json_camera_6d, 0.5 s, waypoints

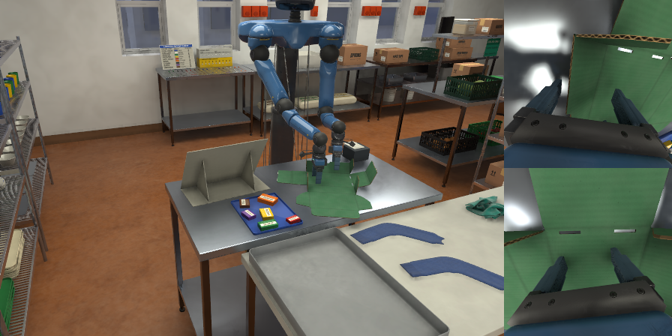R 351 53 2051, -2 91 42, -5 -42 90, 82. L 476 -8 2146, -4 98 18, -9 17 -98, 94. Base. Camera 927, 2 -91 -42
{"right": {"position": [0.351, 0.053, 2.051], "rotation": [-0.998, 0.009, -0.056, -0.055, -0.423, 0.904], "gripper": 0.082}, "left": {"position": [0.476, -0.008, 2.146], "rotation": [0.995, 0.056, -0.087, -0.095, 0.172, -0.981], "gripper": 0.094}, "base": [0.000, 0.000, 0.000]}

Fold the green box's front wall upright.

{"right": {"position": [0.349, 0.065, 2.060], "rotation": [-0.998, 0.008, -0.060, -0.058, -0.424, 0.904], "gripper": 0.083}, "left": {"position": [0.474, -0.028, 2.102], "rotation": [0.995, 0.055, -0.081, -0.090, 0.172, -0.981], "gripper": 0.094}, "base": [0.000, 0.000, 0.000]}
